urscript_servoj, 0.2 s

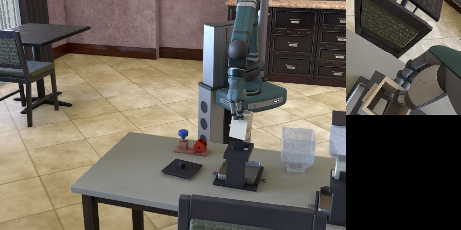R joints 44 16 99 39 15, 470 -356 988, -1 23 -97, 55 -81 -20, 5, tips 16 35 124, 24 55 124, 6 55 125. Torso joints 527. Base. Camera 1693 -1330 1585, -81 46 -36, 50 87 -1
servoj([0.7592, 0.2742, 1.7348, 0.6737, 0.2651])
rq_move(241)
set_thumb([0.016, 0.035, 0.124])
set_index([0.024, 0.055, 0.124])
set_middle([0.006, 0.055, 0.125])
set_torso([0.527])
set_base([0.000, 0.000, 0.0000])

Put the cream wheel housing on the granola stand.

servoj([0.7379, 0.2476, 1.8111, 0.6164, 0.1707])
rq_move(255)
set_thumb([0.017, 0.044, 0.121])
set_index([0.023, 0.050, 0.122])
set_middle([0.006, 0.049, 0.122])
set_base([0.000, 0.000, -0.0001])
